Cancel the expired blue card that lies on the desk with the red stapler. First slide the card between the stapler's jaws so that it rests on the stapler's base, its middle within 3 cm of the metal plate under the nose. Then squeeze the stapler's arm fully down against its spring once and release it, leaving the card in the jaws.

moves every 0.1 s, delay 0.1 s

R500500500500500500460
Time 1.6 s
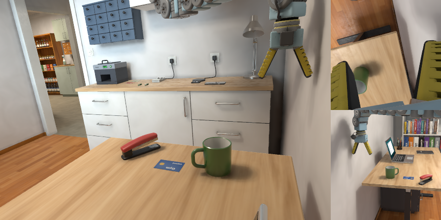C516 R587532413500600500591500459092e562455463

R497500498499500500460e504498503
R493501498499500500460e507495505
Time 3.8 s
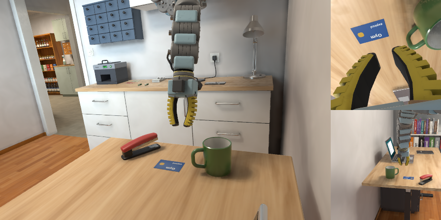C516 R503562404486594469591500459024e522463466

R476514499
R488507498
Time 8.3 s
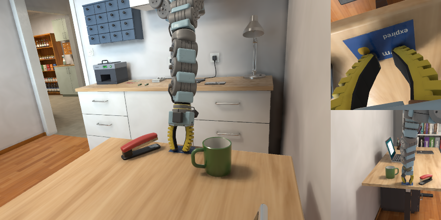C516 R506590423486594468592500460023e520479471

Re501500493
Re501500494
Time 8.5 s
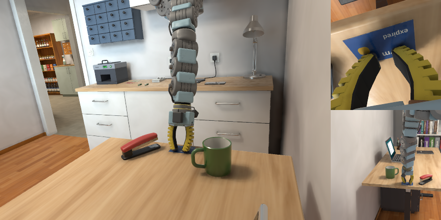C516 R506590423486594469592501460023e521478469

Re501500494
Re500500494
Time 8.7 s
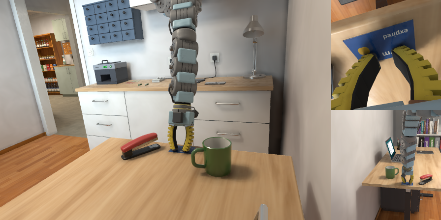C516 R506590423486594468592500460023e521478468

Re500502497
Re500502498
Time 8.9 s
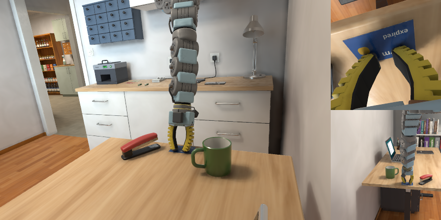C516 R506590423486594469592501460023e521477467

R501504504e500502499
hold
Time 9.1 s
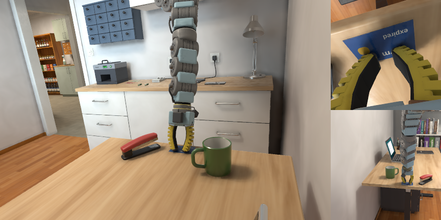C516 R506590423486594469592500460023e521477467

hold
hold
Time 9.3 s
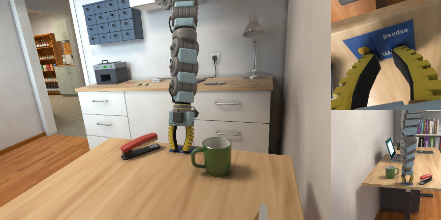C516 R506590423486594469592500460023e521477467

hold
R501504504
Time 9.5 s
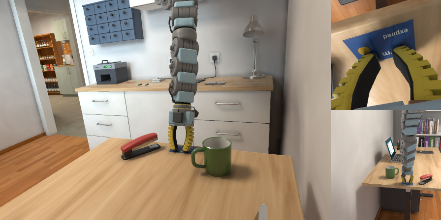C516 R506590423486594468592500460023e521477467

R504504511500501500500
R507505518500502500500
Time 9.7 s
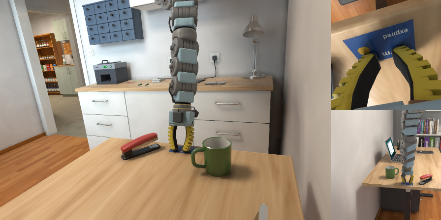C516 R506589423486594468591500460023e521477467

R509506521501502500500
R506504520501502500500
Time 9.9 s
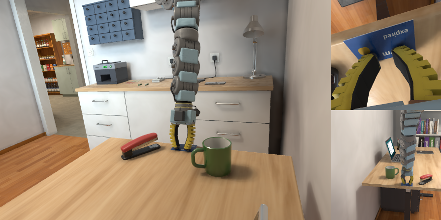C516 R508589427486594468591500458023e524477470

R504498515
R501493507
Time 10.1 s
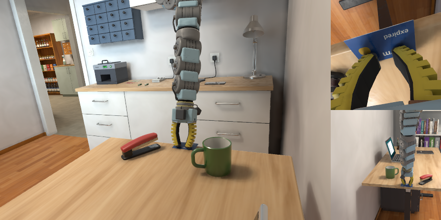C516 R509589431486594469590500457023e525476472

R500492500
hold
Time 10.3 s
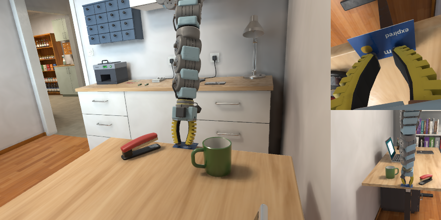C516 R509587432485594469590500457024e526475474

hold
R500500499
